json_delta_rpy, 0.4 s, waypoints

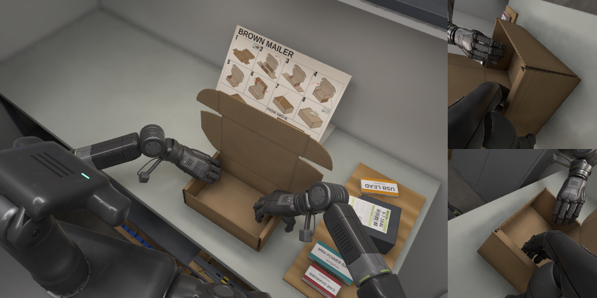R 370 -278 902, 0 0 -100, 13 99 0, 66, tips 15 6 125, 21 88 126, 4 88 125, -12 88 121, -28 102 104. L 477 -43 891, 49 -19 -85, 34 94 -2, 32, tips 15 -23 124, 21 -70 126, 4 -71 125, -13 -71 121, -27 -73 110. Base. Camera -111 -271 1832, 59 17 -79, 29 -96 1

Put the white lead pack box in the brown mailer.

{"right": {"position": {"x": -10.4, "y": -57.5, "z": 76.6}, "rotation": {"roll": 0.2, "pitch": -2.4, "yaw": -9.4}, "thumb": {"thumb_x": 0.0, "thumb_y": -0.2, "thumb_z": 0.0}, "index": {"index_x": 0.0, "index_y": 0.2, "index_z": 0.0}, "middle": {"middle_x": 0.0, "middle_y": 0.1, "middle_z": 0.0}, "ring": {"ring_x": 0.0, "ring_y": 0.2, "ring_z": 0.0}, "little": {"little_x": 0.0, "little_y": -0.9, "little_z": 0.2}}, "left": {"position": {"x": -0.1, "y": 32.2, "z": 84.4}, "rotation": {"roll": -5.1, "pitch": 2.3, "yaw": 3.4}, "thumb": {"thumb_x": -0.1, "thumb_y": -0.2, "thumb_z": 0.0}, "index": {"index_x": 0.0, "index_y": 0.1, "index_z": 0.0}, "middle": {"middle_x": 0.0, "middle_y": -0.1, "middle_z": 0.0}, "ring": {"ring_x": 0.0, "ring_y": -0.1, "ring_z": 0.0}, "little": {"little_x": -0.1, "little_y": 0.2, "little_z": -0.1}}}
